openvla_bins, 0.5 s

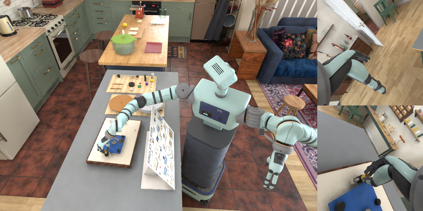R -325 275 1172, -2 73 68, -92 26 -30, 10, tips 13 27 105, 20 48 106, 5 51 106. L 417 269 745, -1 73 68, 37 -63 69, 81, tips 13 10 103, 18 -89 104, 3 -90 105. Base. Camera 1089, 1 -74 -68

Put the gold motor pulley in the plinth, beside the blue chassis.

128 129 128 128 128 128 36 128 123 129 129 130 128 128 131 129 128 128 128 128 128 128 255 128 128 128 128 128 128 128 128 128 128 128 128
